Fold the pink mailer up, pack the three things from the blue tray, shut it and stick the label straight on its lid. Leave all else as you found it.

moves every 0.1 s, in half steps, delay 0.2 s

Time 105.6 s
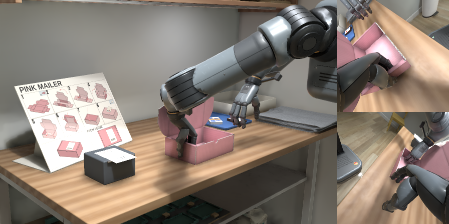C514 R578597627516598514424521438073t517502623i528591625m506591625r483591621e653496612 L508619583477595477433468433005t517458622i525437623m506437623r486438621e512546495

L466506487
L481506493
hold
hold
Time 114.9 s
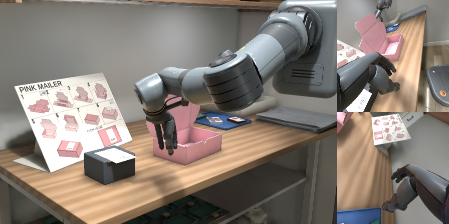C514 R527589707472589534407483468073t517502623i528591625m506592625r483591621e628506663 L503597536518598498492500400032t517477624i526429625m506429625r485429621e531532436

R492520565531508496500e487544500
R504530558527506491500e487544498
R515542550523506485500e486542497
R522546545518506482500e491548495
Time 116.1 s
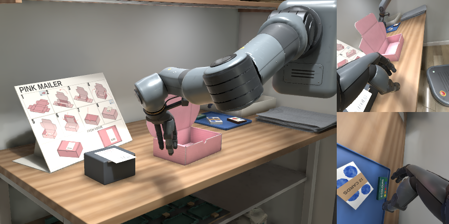C514 R543610732505590544402513484073t517502623i528591625m506592625r483591621e624529661 L503597536518598498492500400032t517477624i526429625m506429625r485429621e531532436

R533488479462508503500e509508496
R527486478468504506500e510506498
R521486481472502506500e504508497
R515488483478502504500e502510496
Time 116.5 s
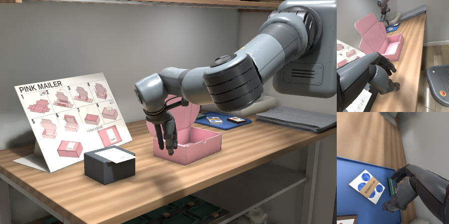C514 R551608727505598517401507488073t517502623i528591625m506592625r483591621e627531660 L503597536518598498492500400032t517477624i526429625m506429625r485429621e531532436

R510490485482500504500
R507492490488500505500
R504494496494500504500
hold
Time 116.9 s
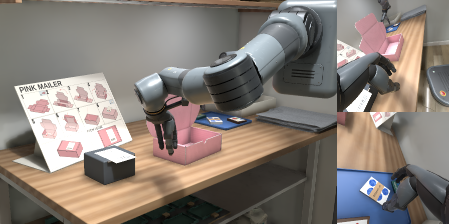C514 R554606723500600501401500488073t517502623i528591625m506592625r483591621e627533659 L503597536518598498492500400032t517477624i526429625m506429625r485429621e531532436

hold
hold
hold
hold
R503500499
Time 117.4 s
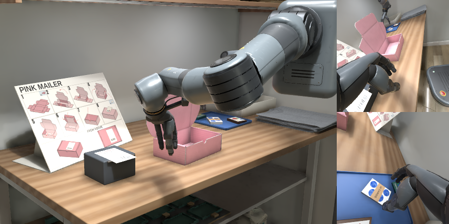C514 R554605722500600500401500488073t517502623i528591625m506592625r483591621e627533659 L503597536518598498492500400032t517477624i526429625m506429625r485429621e531532436

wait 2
R499502497t500501500
R501522480500502500500t500502500r500498500
R505542464500504500500t500506500i500498500m500498500
R506540467t500501500i500499500r500499500
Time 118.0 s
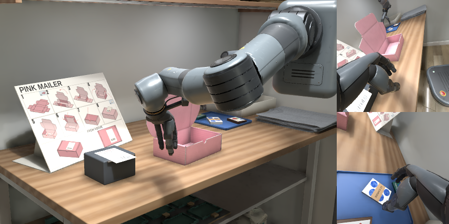C514 R554607721500600500401500488072t517503623i528591625m506592625r483591621e629533659 L503597536518598498492500400032t517477624i526429625m506429625r485429621e531532436

R505530478t500503500m500499500r500499500
R501534489t500498500i500499500m500499500
R500540496
R498534499
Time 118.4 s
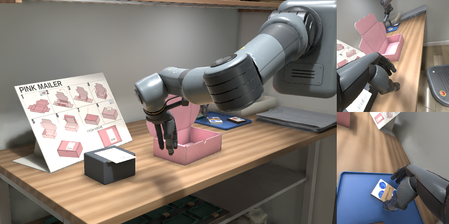C514 R555614715500600500401500489068t517506623i528590625m506590625r484590621e632536658 L503597536518598498492500400032t517477624i526429625m506429625r485429621e531532436

R500522500
R502512501
hold
Ri500499500
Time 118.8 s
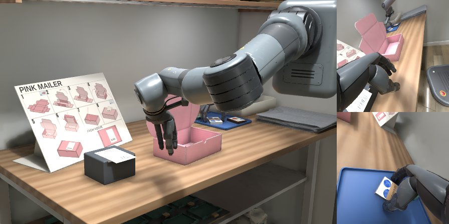C514 R555619715499600500401499489068t517504623i527590625m506589624r484589621e630539657 L503597536518598498492500400032t517477624i526429625m506429625r485429621e531532436

Rm500501501
R503510499t500503500i500498500m500497501r500498500
R503506499t500506500i500495500m500495501r500496500
R502504501
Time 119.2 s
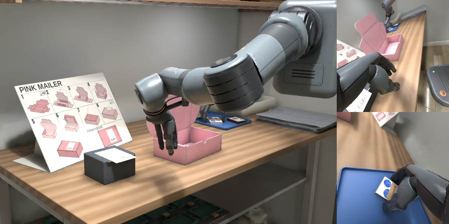C514 R555619715499600500401499489069t517504623i527590625m506589624r484589621e630539657 L503597536518598498492500400032t517477624i526429625m506429625r485429621e531532436

R504500502t500505500i500495500m500495500r500496500
R504498500t500505500i500495500m500495500r500495500
Ri500495500m500495500
Rt500499500i500495500m500495500r500495500
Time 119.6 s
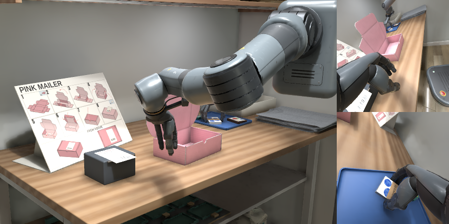C514 R555619715499600500401499489057t517510623i527584625m506584625r484584621e631539657 L503597536518598498492500400032t517477624i526429625m506429625r485429621e531532436

R500498500t500499500i500501500m500499500r500495500
Rt500505500i500499500r500495500
Rt500512500i500497500r500497500
Rt500514499i500494499m500498499r500498499
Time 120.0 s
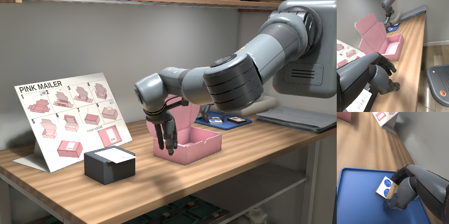C514 R555619715500600500401500489056t517509623i527582625m506581625r484580621e631538657 L503597536518598498492500400032t517477624i526429625m506429625r485429621e531532436

R500496500r500497499
R500488500t500512499i499493499m500496499r500497499
R501470489
R504442471500496500500
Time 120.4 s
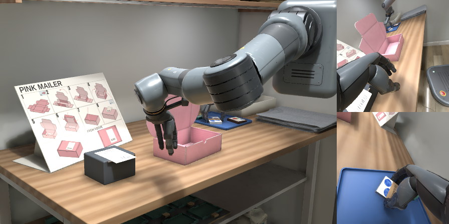C514 R555618715500600500401500489053t517511624i527581624m506582624r484580621e631538657 L503597536518598498492500400032t517477624i526429625m506429625r485429621e531532436

R506438445500492500500m500497500e564446506
R508458417500486500500e564444501
R511478398498484499500
R509484395497484501500
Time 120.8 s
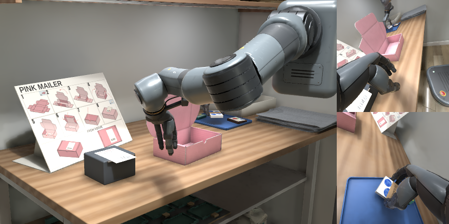C514 R556608707500600501401500485053t517511624i527581624m506581624r484580621e644528658 L503597536518598498492500400032t517477624i526429625m506429625r485429621e531532436

R507484394497482501500
R507486394497482501500
R506484395499482502500
R501484395500482500500
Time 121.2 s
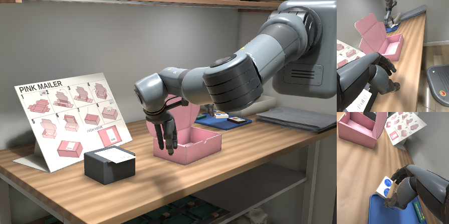C514 R558604681500600500404500471053t517511624i527581624m506581624r484580621e653518657 L503597536518598498492500400032t517477624i526429625m506429625r485429621e531532436

R499484396498482499500
R497486395497482501500e503470499
R489486398499484502500e497484501
R477484399499482502500e493506505
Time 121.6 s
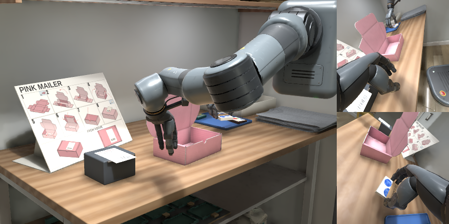C514 R558601658500600500409500458053t517511624i527581624m506581624r484580621e655510656 L503597536518598498492500400032t517477624i526429625m506429625r485429621e531532436

R469488401498482499500
R461488404498482499500
R453490407498482499500
R447490410499482502500
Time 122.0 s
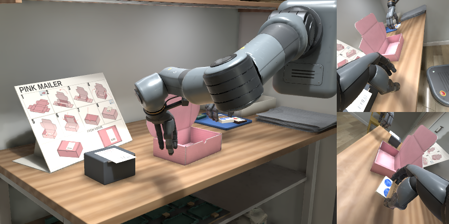C514 R553598639500600500415500448053t517511624i527581624m506581624r484580621e653515657 L503597536518598498492500400032t517477624i526429625m506429625r485429621e531532436

R437494416499482502500
R429498424500484500500
R421498431500484500500
R418500432499484502500
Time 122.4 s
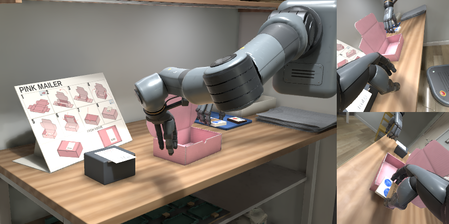C514 R538597618500600500423500436053t517511624i527581624m506581624r484580621e640533657 L503597536518598498492500400032t517477624i526429625m506429625r485429621e531532436

R429500441499486502500
R445500454502490501500
R466498469502494501500
R485500486
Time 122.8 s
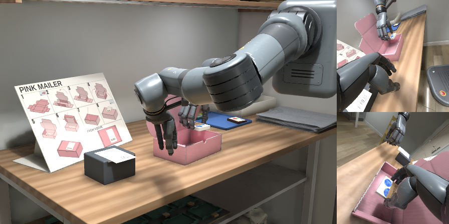C514 R522597605500600500431500428053t517511624i527581624m506581624r484580621e621544655 L503597536518598498492500400032t517477624i526429625m506429625r485429621e531532436

R494500495
hold
hold
hold
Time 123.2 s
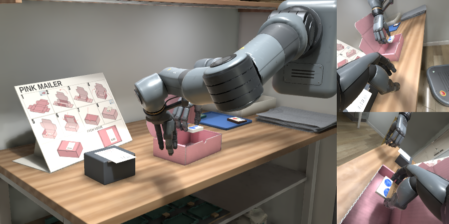C514 R520597603500600500431500427053t517511624i527581624m506581624r484580621e619545654 L503597536518598498492500400032t517477624i526429625m506429625r485429621e531532436

R501536498
R502572496
R504588496
R503584495
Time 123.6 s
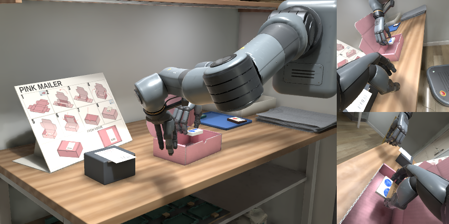C514 R520607603500600500431500427053t517511624i527581624m506581624r484580621e619548652 L503597536518598498492500400032t517477624i526429625m506429625r485429621e531532436

R502560496
R500532500
R502518501
R502510501
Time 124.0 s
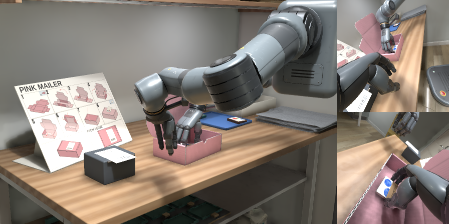C514 R520618602500600500431500427053t517511624i527581624m506581624r484580621e619553649 L503597536518598498492500400032t517477624i526429625m506429625r485429621e531532436

R500504500
hold
R500500500
hold
Rt500509499i500495500m500498500r500498500
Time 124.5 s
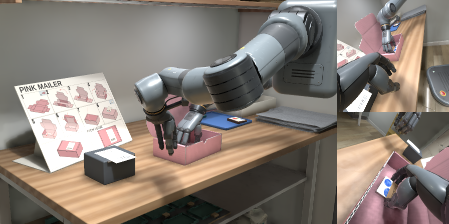C514 R521620602500600500431500427056t517510624i527582624m506582624r484581621e619553648 L503597536518598498492500400032t517477624i526429625m506429625r485429621e531532436

Rt500503500i500498500m500499500r500499500
Rt500499500i500501500m500501500r500501500
Rt500499500i500501500r500501500
Rt500498500i500502500m500502500r500502500
Rt500498500i500503500m500503500r500503500
Rt500496500i500504500m500505500r500504500
Rt500497500m500504500r500505500
R500492500
R499456502t500494500i501506500m500506500r499508500
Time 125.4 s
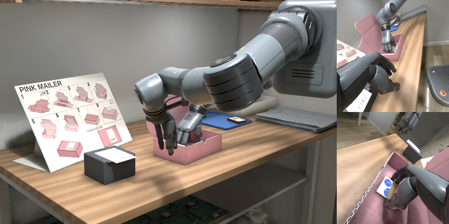C514 R521619602500600500431500427064t517506624i527586625m506587624r484586621e619553648 L503597536518598498492500400032t517477624i526429625m506429625r485429621e531532436

R501416503t500489500i501512500m500511500r499512500
R511402510500504500500t500488500i501512500m500512500r499511500
R526412520498510499500i501508500r499508500
R550444539498516499500m500504500
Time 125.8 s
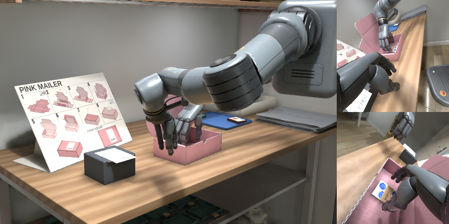C514 R522602604499600500430500429086t517495624i528598625m506598625r483598621e621548652 L503597536518598498492500400032t517477624i526429625m506429625r485429621e531532436

R571472554498522499500
R582490564496528498500
R583498567496530498500
R577502570496530498500
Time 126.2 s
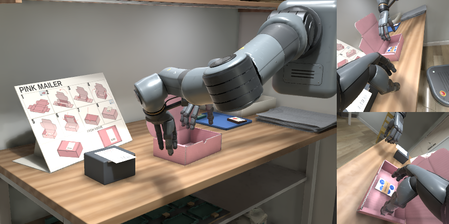C514 R537596616500600498418499443090t517493624i528600625m506600625r483600621e639537656 L503597536518598498492500400032t517477624i526429625m506429625r485429621e531532436

R570504574499532497500e571408498
R563506579499534497500e559404494
R557506583499536497500
R552506583499536497500
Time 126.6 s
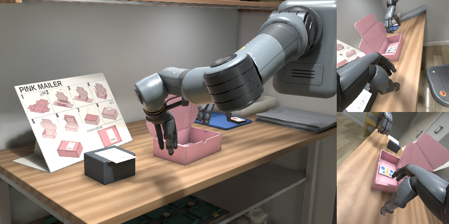C514 R551597630500600497408499462090t517493624i528600625m506600625r483600621e655518655 L503597536518598498492500400032t517477624i526429625m506429625r485429621e531532436

R547506584501536498500
R536506579503536499500
R530506578503536499500
R526504578503536499500
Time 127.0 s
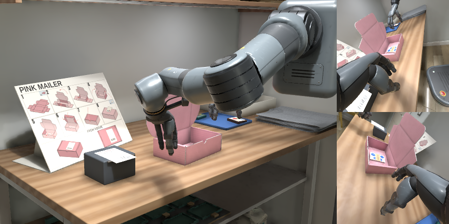C514 R561598648500600496401499489090t517493624i528600625m506600625r483600621e660502653 L503597536518598498492500400032t517477624i526429625m506429625r485429621e531532436

R521504578504536497500
R520504580504536497500
R518504579503536499500
R520506580503536499500
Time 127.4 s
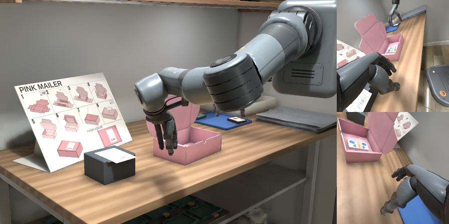C514 R566599665500600498401501515090t517493624i528600625m506600625r483600621e663501651 L503597536518598498492500400032t517477624i526429625m506429625r485429621e531532436

R518506579503536499500
R517506581503536499500
R517508582503536499500
R517508581503536499500
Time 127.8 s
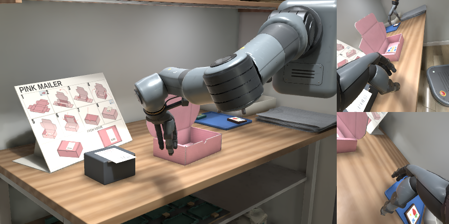C514 R570600685500600499411501545090t517493624i528600625m506600625r483600621e667508649 L503597536518598498492500400032t517477624i526429625m506429625r485429621e531532436

R517508582502538501500
R518508583502536501500
R519510581503536499500
R517508581503536499500
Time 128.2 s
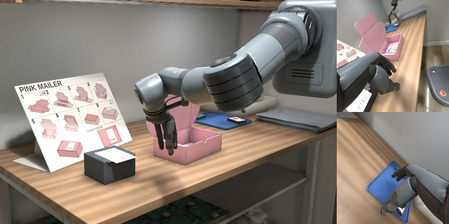C514 R574602701500600499424500565090t517493624i528600625m506600625r483600621e667517649 L503597536518598498492500400032t517477624i526429625m506429625r485429621e531532436

R517508581502536501500
R514506565500528500500
R510506546501520498500
R506502528503512499500
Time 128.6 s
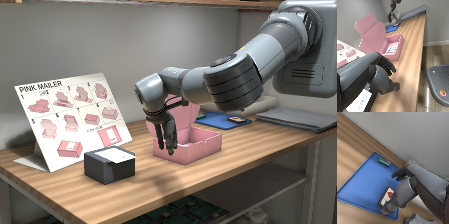C514 R578604718500600499444501583090t517493624i528600625m506600625r483600621e663525650 L503597536518598498492500400032t517477624i526429625m506429625r485429621e531532436

R503500513502506501500
hold
hold
R500500500
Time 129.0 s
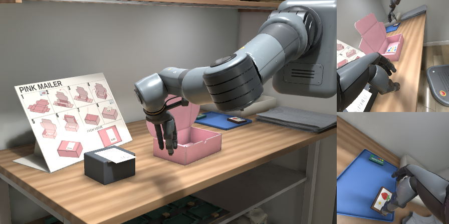C514 R579604721500600500448500585090t517493624i528600625m506600625r483600621e662528650 L503597536518598498492500400032t517477624i526429625m506429625r485429621e531532436

hold
R497502501500498500500
R489506508505488503500
R479512514510476507500
R476516517511470510500
R475518519510470512500
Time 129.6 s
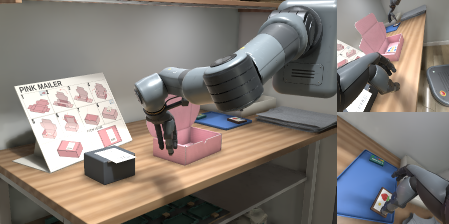C514 R576606723497600503440496580090t517493624i528600625m506600625r483600621e661529650 L503597536518598498492500400032t517477624i526429625m506429625r485429621e531532436

R475520519510470512500
R476524517511472510500
R485530512508482506500
R493532505
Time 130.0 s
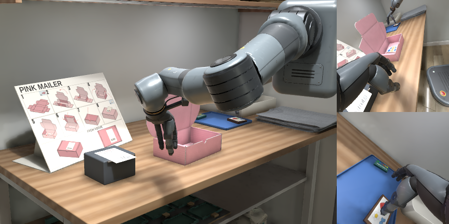C514 R571610726489599509426486566090t517493624i528600625m506600625r483600621e656531652 L503597536518598498492500400032t517477624i526429625m506429625r485429621e531532436

R488522501502498501500
R480506499
R476502499500500500500
R475502501
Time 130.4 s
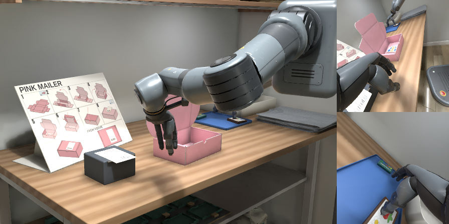C514 R567615728487598511423483561091t516492623i528600625m506600625r483600621e653535652 L503597536518598498492500400032t517477624i526429625m506429625r485429621e531532436

R482502500
R491496500500502500500
R506474496498508499500
R520452492496514496500
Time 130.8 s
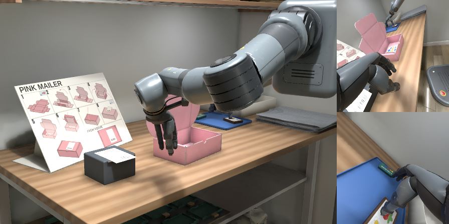C514 R564615727487599511423483561091t516492623i528600625m506600625r483600621e651536653 L503597536518598498492500400032t517477624i526429625m506429625r485429621e531532436

R533456488492520494500
R544474484490526493500e535472493
R548486484489530490500
R546488485489528490500
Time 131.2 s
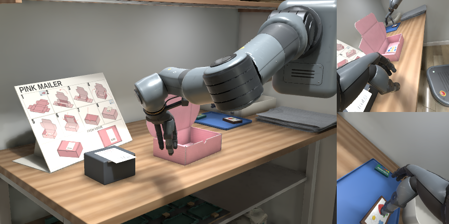C514 R570607725493599507432490573090t517493624i528600625m506600625r483600621e658531651 L503597536518598498492500400032t517477624i526429625m506429625r485429621e531532436

R538490488491522491500
R528494489495516493500
R515496492496510496500
R506498496
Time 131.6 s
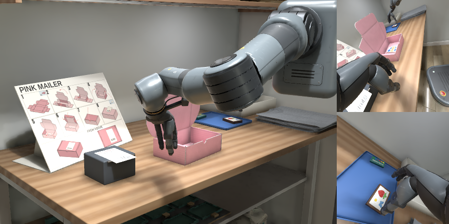C514 R579605722499600501446499584090t517493624i528600625m506600625r483600621e662527650 L503597536518598498492500400032t517477624i526429625m506429625r485429621e531532436

hold
R502500501500500500500
hold
R500500500
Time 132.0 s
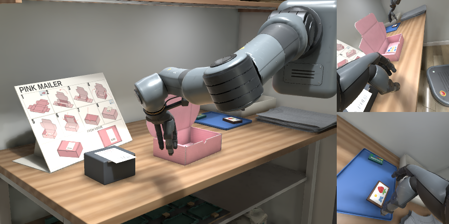C514 R580604721500600500447500585090t517493624i528600625m506600625r483600621e663526650 L503597536518598498492500400032t517477624i526429625m506429625r485429621e531532436

R496504498
R488524492500502500500
R479544487
R479542489
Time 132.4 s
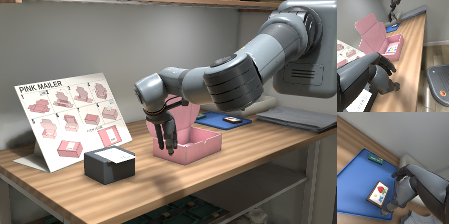C514 R579605721500600500448500585090t517493624i528600625m506600625r483600621e662529650 L503597536518598498492500400032t517477624i526429625m506429625r485429621e531532436

R486530493
R494532495
R499538497
R500534500
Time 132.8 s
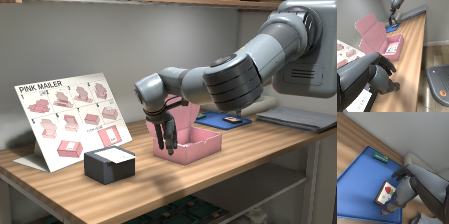C514 R576614719500600500448500586090t517493624i528600625m506600625r483600621e659536649 L503597536518598498492500400032t517477624i526429625m506429625r485429621e531532436

R500524500
R500510500
hold
hold
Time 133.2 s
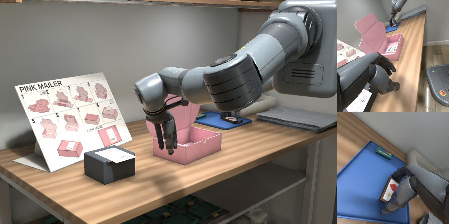C514 R575619719500600500448500586090t517493624i528600625m506600624r483600621e657540648 L503597536518598498492500400032t517477624i526429625m506429625r485429621e531532436

hold
R500502500t500503500i500497500m500497500r500498500
R500500500t500505500i500495500m500495500r500496500
Rt500505500i500495500
R500498500t500504500i500495500m500494500r500496500
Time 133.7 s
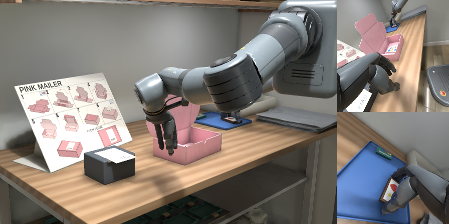C514 R576620719500600500448500586086t517496624i528597625m506599624r483598621e658540648 L503597536518598498492500400032t517477624i526429625m506429625r485429621e531532436

Rt500504500i500495500m500494500r500496500
Rt500504500i500495500m500494500r500496500
Rt500499500i500499500m500495500r500496500
Rt500502500i500499500m500499500r501493500
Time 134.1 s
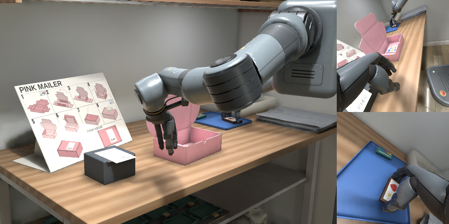C514 R576619719500600500448500586076t517500624i528592625m506592624r483594621e658540648 L503597536518598498492500400032t517477624i526429625m506429625r485429621e531532436

R500498500t500508501i500497500
R500492500t500514501i500494500m500499500r500499500
R499482497t500515501i500494501m500498500r500499500
R497458480500492500500i500493500m500497500
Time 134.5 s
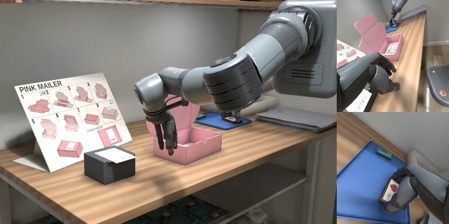C514 R575618719500600500448500585075t517500624i528591624m506592624r483591621e658539648 L503597536518598498492500400032t517477624i526429625m506429625r485429621e531532436

R495438462500482500500m500496500r500498500
R491450437500472500500e531436505
R489472420497466501500e526442502
R487486415497462501500e523450498
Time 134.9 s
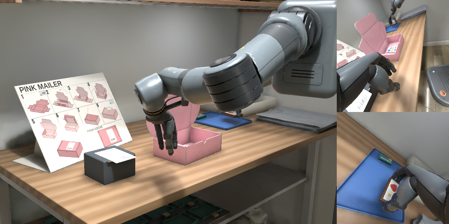C514 R574608709500600501435500576074t517501624i528591624m506591624r483591621e663529649 L503597536518598498492500400032t517477624i526429625m506429625r485429621e531532436

R484490416497460501500e513454502
R484492416498460499500
R485490414498462499500
R487490415497462501500
